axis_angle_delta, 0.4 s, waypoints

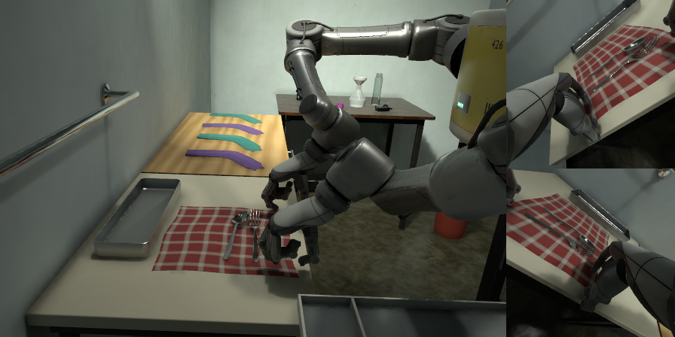R 517 -9 15, 0 1 -100, 100 0 0, 19, tips 16 26 122, 17 75 123, 7 47 80, -11 43 71. L 521 214 16, 0 0 -100, -100 0 0, 19, tips 16 -26 122, 17 -76 124, 7 -47 80, -11 -44 71. Base. Camera 579 838 438, 2 -94 -35, -100 -3 3

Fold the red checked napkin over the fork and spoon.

right position: 0.0 0.0 -1.4; rotation: -0.93 0.33 -0.16 0.2; gripper: 1.9; thumb: 0.0 0.0 0.0; index: 0.0 0.0 0.0; middle: 0.0 0.0 0.0; ring: 0.0 0.0 0.0
left position: 0.0 0.0 -1.3; rotation: -0.80 -0.32 -0.50 0.2; gripper: 1.9; thumb: 0.0 0.0 0.0; middle: 0.0 0.1 -0.1; ring: 0.0 0.0 0.0
base: 0.0 0.0 0.0
